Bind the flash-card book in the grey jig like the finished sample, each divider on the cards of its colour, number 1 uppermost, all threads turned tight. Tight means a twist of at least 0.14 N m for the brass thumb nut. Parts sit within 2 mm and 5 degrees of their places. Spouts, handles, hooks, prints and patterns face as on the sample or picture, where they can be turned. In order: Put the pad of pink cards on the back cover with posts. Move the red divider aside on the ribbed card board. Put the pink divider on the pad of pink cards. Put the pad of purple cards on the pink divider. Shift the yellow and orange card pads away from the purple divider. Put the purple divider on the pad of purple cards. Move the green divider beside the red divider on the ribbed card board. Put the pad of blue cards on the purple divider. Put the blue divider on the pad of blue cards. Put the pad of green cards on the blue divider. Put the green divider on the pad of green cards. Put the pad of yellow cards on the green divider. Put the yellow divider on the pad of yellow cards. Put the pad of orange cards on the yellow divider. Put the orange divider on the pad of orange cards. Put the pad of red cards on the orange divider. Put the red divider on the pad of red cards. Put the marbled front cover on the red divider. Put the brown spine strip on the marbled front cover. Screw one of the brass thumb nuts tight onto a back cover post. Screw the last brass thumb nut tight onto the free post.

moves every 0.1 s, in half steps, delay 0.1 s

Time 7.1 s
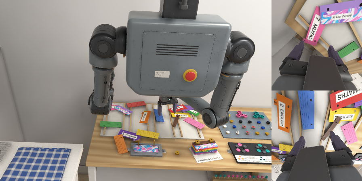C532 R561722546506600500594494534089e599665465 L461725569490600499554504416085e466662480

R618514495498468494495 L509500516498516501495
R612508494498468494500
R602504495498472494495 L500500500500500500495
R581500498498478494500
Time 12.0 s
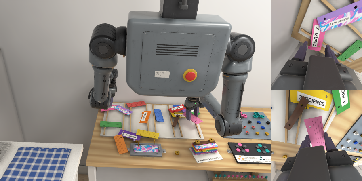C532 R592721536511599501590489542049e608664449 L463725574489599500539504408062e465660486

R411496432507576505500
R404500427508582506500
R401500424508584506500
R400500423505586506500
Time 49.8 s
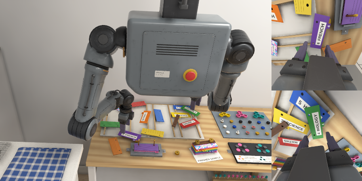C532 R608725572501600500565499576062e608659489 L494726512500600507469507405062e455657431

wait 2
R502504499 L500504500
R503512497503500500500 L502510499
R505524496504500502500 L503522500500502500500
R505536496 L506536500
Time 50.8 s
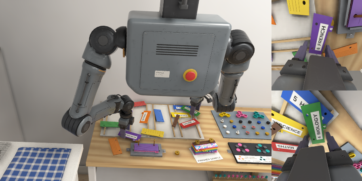C532 R609736572500600502565498576063e614659488 L495736512500600507468507405062e447657438

L502504499
hold
hold
R500504500502500499484 L500500500500500500484
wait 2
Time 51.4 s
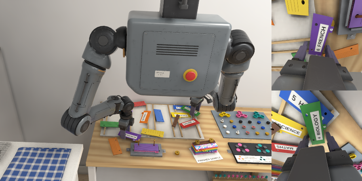C532 R609736572500600502565499576063e614659488 L495736512500600507468507405062e447657438

hold
R500504500503500500500 L500500500500500500495
hold
R503502500503500497495
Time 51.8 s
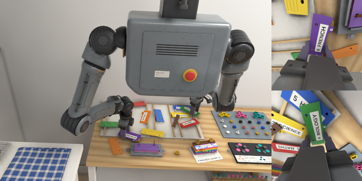C532 R608736572499600502565499576050e613659488 L495736512500600507468507405049e447657438

hold
hold
R499500498500500500504 L500496500500500500504
R499492498 L500494500
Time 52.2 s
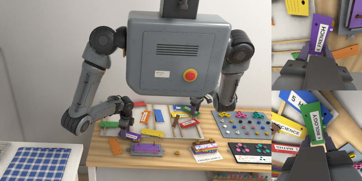C532 R609736572500600503565498576049e614659488 L495736512500600507468507405049e447657438

R499476498 L500494500
R497460497 L498496501
R494448490 L497498505
R486446475 L494498511
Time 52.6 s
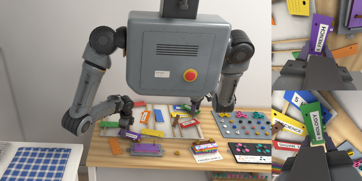C532 R608731571500600503565498576049e612659487 L495735512500600507468507405049e447657438

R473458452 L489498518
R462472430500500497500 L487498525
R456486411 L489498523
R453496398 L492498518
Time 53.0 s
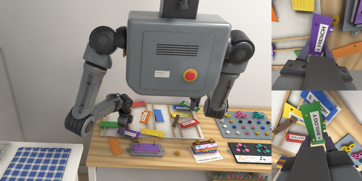C532 R602721559501600504565496576049e597664472 L493735517500600507468507405049e452659439

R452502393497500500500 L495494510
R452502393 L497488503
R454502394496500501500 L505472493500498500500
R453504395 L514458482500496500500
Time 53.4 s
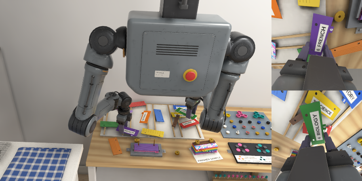C532 R591720536501600503565497576049e590664450 L492733519500600507469507405049e455660437

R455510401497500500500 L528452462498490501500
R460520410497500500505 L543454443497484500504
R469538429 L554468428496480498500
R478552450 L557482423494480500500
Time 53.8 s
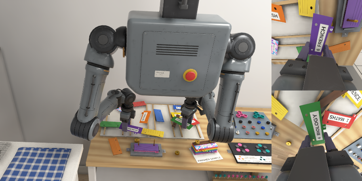C532 R582724515502600501566498576049e603661434 L499722509500600506478506403049e455657430

R492554473497500503500 L560492423494478500500
R502550490 L560498423496478498500
R504536499 L553502430496482498500
R506518500e525498516 L543502440496484498500
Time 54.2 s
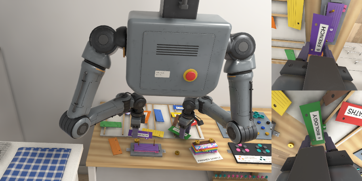C532 R580735510501600499565500576049e619659438 L512721491499600503494503400049e443655435

Re507500508 L529502461496490498500
R501502502 L513500481499496498500
R498502501498500501500
L501500502
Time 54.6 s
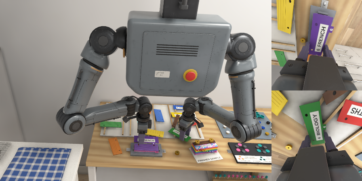C532 R581736510500600499565500576049e620659439 L517721484500600501500501400049e441655438

R500500500
hold
hold
hold
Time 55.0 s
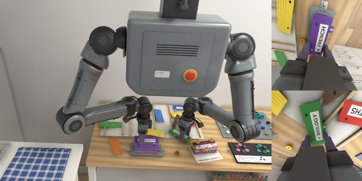C532 R581736510500600499565501576049e619660439 L517721484500600501500501400049e442655437

hold
L502500499
L503502497
L503506497
L502510499
L500512500
